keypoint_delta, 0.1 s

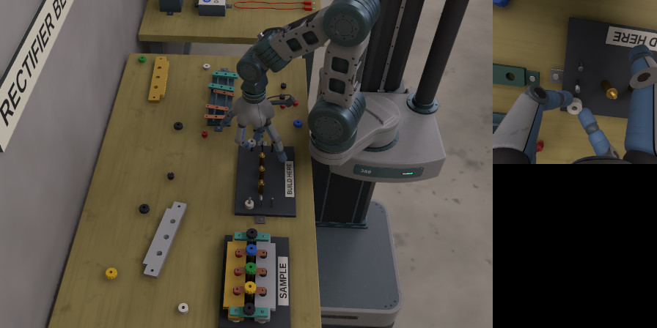R 30 1066 1041, 0 100 0, -63 0 -77, 18, tips 0 -17 157, 104 0 153, 0 20 157, -104 0 153. Base. Camera 1122, 1 75 67, 100 -1 0

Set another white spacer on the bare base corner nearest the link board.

R501513500489501488508501511t500503499i500500500m500494498r501500500 B500500500
